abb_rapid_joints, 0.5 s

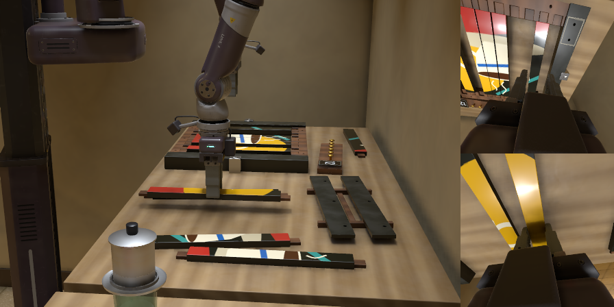R joints 33 64 25 112 0 -21 -13, 263 -317 44, 0 0 -100, -34 -94 0, 34. L joints 15 44 31 83 0 21 144, 454 291 152, 0 0 -100, 36 93 0, 41. Torso joints 892. Base. Camera 8 -1497 456, 23 94 -26, 97 -24 0
T_ROB_R: MoveAbsJ [32.5,63.7,25.2,112.3,0.0,-21.4,-12.6], vmax, fine, tool0;
T_ROB_R: g_MoveTo 33.5;
T_ROB_L: MoveAbsJ [14.7,44.0,31.5,82.9,0.0,21.5,143.9], vmax, fine, tool0;
T_ROB_L: g_MoveTo 40.5;
Set_torso [891.5];
Set_base [0.0,0.0,0.0];

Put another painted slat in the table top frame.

T_ROB_R: MoveAbsJ [12.0,48.4,24.1,123.9,0.2,-16.6,7.7], vmax, fine, tool0;
T_ROB_R: g_MoveTo 23.6;
T_ROB_L: MoveAbsJ [14.7,44.1,31.5,82.8,0.0,21.5,143.9], vmax, fine, tool0;
